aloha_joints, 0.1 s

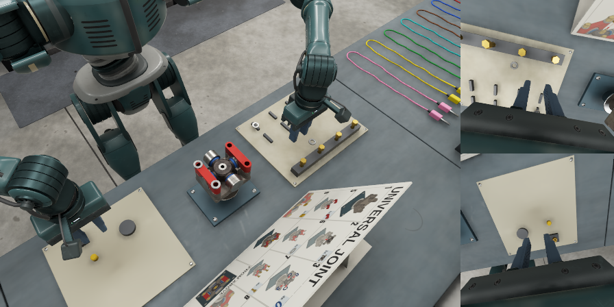R joints 104 62 -110 110 94 -81 46, 429 -291 117, 1 0 -100, 0 -100 0, 27. L joints 80 46 -84 93 -97 89 46, 497 234 83, 0 1 -100, -2 -100 -1, 28. Torso joints 426. Base. Camera 761 -211 716, -43 35 -83, 62 78 1
[1.402, 0.804, -1.472, 1.627, -1.697, 1.556, 0.803, 0.25, 1.823, 1.079, -1.916, 1.920, 1.635, -1.413, 0.811, 0.25, 0.426, 0.000, 0.000, 0.000]

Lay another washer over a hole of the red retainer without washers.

[1.356, 0.859, -1.482, 1.561, -1.721, 1.496, 0.687, 0.25, 1.823, 1.079, -1.916, 1.920, 1.635, -1.413, 0.811, 0.25, 0.426, 0.000, 0.000, 0.000]
